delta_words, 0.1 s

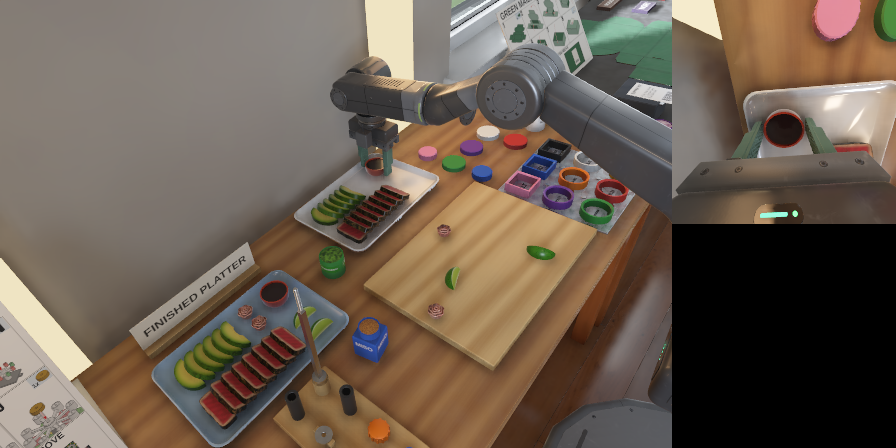R 16 669 942, 0 100 0, 75 0 -66, 59. Base. Camera 693, -8 67 74, 99 12 0

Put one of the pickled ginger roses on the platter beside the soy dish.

R up 15 near 1 tipaway 0 B500500500
